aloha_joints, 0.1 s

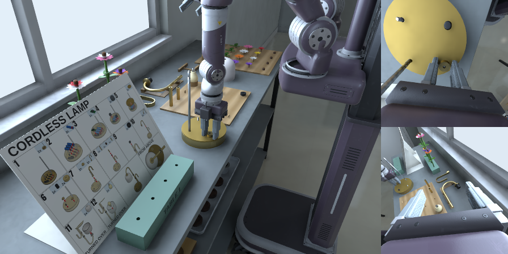R joints 16 27 56 29 -116 -77 -108, 606 -145 1122, 30 82 -49, 94 -34 -1, 94. L joints 29 31 37 112 18 0 38, 303 322 846, -1 0 -100, -100 8 0, 30. Torso joints 753. Base. Camera -8 1106 1421, 37 -75 -55, -90 -44 0
[0.506, 0.542, 0.638, 1.962, 0.320, 0.005, 0.664, 0.32, 0.285, 0.472, 0.980, 0.506, -2.029, -1.336, -1.880, 1.00, 0.753, 0.000, 0.000, 0.000]

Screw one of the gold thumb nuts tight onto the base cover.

[0.507, 0.540, 0.638, 1.962, 0.529, 0.007, 0.899, 0.32, 0.285, 0.470, 0.978, 0.506, -2.029, -1.337, -1.878, 1.00, 0.752, 0.000, 0.000, 0.000]
